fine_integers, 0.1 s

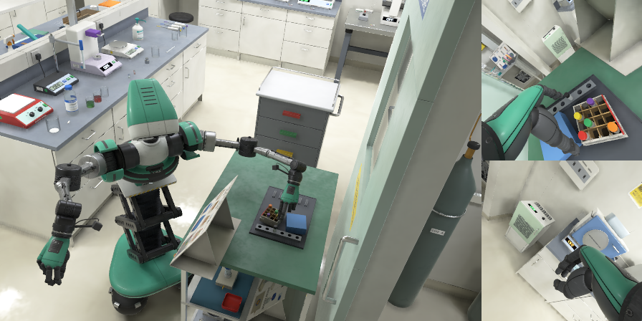R 665 -553 282, 4 -14 -99, 77 -63 12, 10, tips 15 33 124, 21 57 126, 4 59 126, -10 43 56, -22 41 51. L 601 432 94, 1 -2 -100, -62 78 -2, 96, tips 15 13 123, 24 -101 126, 7 -106 125, -10 -40 66, -21 -39 60. Base. Camera 1619 -601 1386, -65 48 -58, 54 84 9
66453,-55295,28155,27072,12797,-385,958,1491,3301,12436,2120,5667,12556,418,5851,12564,-1016,4276,5593,-2179,4145,5071,60086,43244,9354,-10378,29598,-365,9600,1519,1257,12277,2355,-10129,12571,670,-10635,12496,-983,-4005,6580,-2141,-3899,5964,0,0,0

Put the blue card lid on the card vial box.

66447,-55310,28152,27077,12798,-384,944,1482,3313,12435,2117,5661,12556,497,5875,12565,-1054,4226,5569,-2136,4145,5061,61860,45157,9222,-11525,29153,-190,9576,1554,1188,12280,2396,-10558,12395,663,-10582,12580,-983,-4005,6583,-2125,-3904,5902,2,-1,-2
